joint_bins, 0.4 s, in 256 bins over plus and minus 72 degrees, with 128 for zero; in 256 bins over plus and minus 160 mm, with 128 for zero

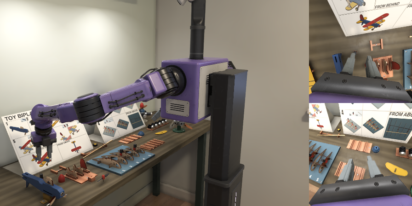R joints 58 89 86 136 12 36 48, 436 -252 153, 65 29 -70, 42 -91 1, 41. L joints 58 68 108 81 61 75 -29, 558 444 115, 21 -8 -97, -34 -94 1, 34. Torso joints 828. Base. Camera -497 1136 628, 54 -81 -22, -83 -56 1

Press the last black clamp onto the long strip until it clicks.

128 128 128 128 128 128 128 110 123 121 125 116 132 119 124 92 128 128 128 128
